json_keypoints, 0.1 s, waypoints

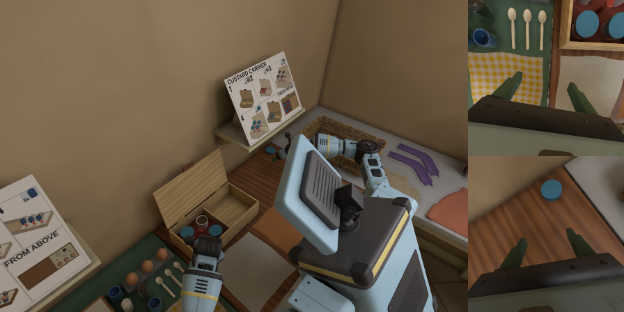R 645 -452 75, 53 -20 -82, -34 -94 1, 79. L 446 315 149, 21 -4 -98, -18 -98 0, 91. Base. Camera 15 645 1141, 51 -57 -65, -75 -67 0
{"right": {"points": [581.3, -428.6, 173.7, 662.0, -405.7, 74.7, 628.7, -499.0, 75.4]}, "left": {"points": [420.0, 319.7, 266.4, 436.0, 260.5, 149.4, 455.4, 369.3, 149.2]}, "base": [0.0, 0.0, 0.000]}

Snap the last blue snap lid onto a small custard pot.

{"right": {"points": [581.2, -427.1, 173.8, 661.9, -404.3, 74.8, 628.8, -497.6, 75.8]}, "left": {"points": [418.9, 320.2, 265.7, 434.9, 261.2, 148.6, 455.7, 369.7, 149.0]}, "base": [0.0, -19.0, 0.000]}
